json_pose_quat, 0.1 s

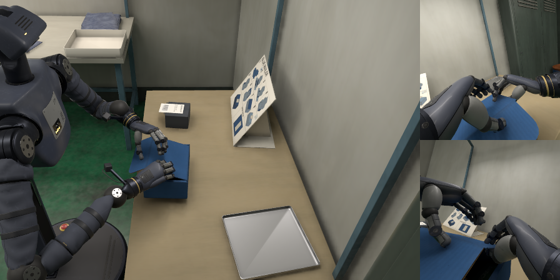R 474 -53 913, 44 69 -57, 70 12 70, 3, tips 9 34 124, 20 49 122, 4 56 122, -12 60 121, -28 58 109. L 428 -12 948, 25 -61 -75, -83 27 -49, 67, tips 23 -3 124, 21 -84 126, 4 -84 126, -13 -85 122, -27 -87 109. Base. Camera 532 -962 1780, 9 77 -63, 100 -8 4
{"right": {"position": [0.474, -0.053, 0.913], "rotation": [0.003, 0.471, 0.749, 0.466], "gripper": 0.003, "thumb": [0.009, 0.034, 0.124], "index": [0.020, 0.049, 0.122], "middle": [0.004, 0.056, 0.122], "ring": [-0.012, 0.060, 0.121], "little": [-0.028, 0.058, 0.109]}, "left": {"position": [0.428, -0.012, 0.948], "rotation": [0.058, 0.495, -0.795, 0.347], "gripper": 0.067, "thumb": [0.023, -0.003, 0.124], "index": [0.021, -0.084, 0.126], "middle": [0.004, -0.084, 0.126], "ring": [-0.013, -0.085, 0.122], "little": [-0.027, -0.087, 0.109]}, "base": [0.000, 0.000, 0.000]}

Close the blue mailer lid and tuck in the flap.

{"right": {"position": [0.471, -0.053, 0.917], "rotation": [-0.003, 0.471, 0.751, 0.463], "gripper": 0.000, "thumb": [0.019, 0.064, 0.111], "index": [0.020, 0.043, 0.120], "middle": [0.005, 0.051, 0.120], "ring": [-0.012, 0.057, 0.120], "little": [-0.028, 0.055, 0.108]}, "left": {"position": [0.438, -0.012, 0.938], "rotation": [0.034, 0.515, -0.791, 0.329], "gripper": 0.068, "thumb": [0.007, -0.002, 0.124], "middle": [0.004, -0.084, 0.125]}}
